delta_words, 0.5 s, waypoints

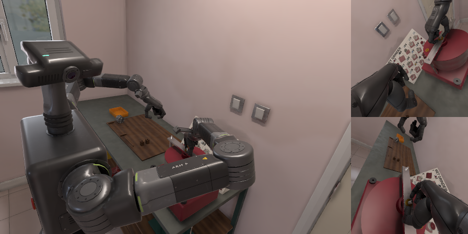R 104 548 783, -1 100 0, -18 0 98, 14, tips 17 26 106, 18 67 107, 6 44 74, -10 40 66, -21 39 60. L -74 478 962, 0 100 0, -99 0 -14, 16, tips 17 -25 107, 17 -69 108, 6 -44 74, -10 -40 66, -22 -39 59. Base. Camera 812, 4 43 90, 100 -8 0

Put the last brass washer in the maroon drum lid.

R down 1 tipaway 0 close 5t500503500i500494500m500500499r500501499l500500499 L right 0 open 1t500500500i500500500m500500500r500500500l500500500 B500500500
